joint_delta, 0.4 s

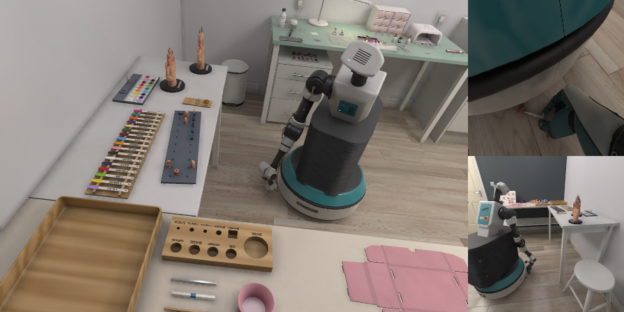R joints 26 9 34 35 -50 -85, 160 -286 34, -52 -25 -81, 31 83 -46, 2, tips 15 35 124, 16 59 125, 7 45 63, -10 43 56, -22 41 51. Torso joints 12. Base. Camera 1545 75 1516, -67 -32 -66, -50 86 8

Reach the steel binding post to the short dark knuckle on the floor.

R498506510503491501498t501510497i502489496m500500500r500500500l501500500 B500500500
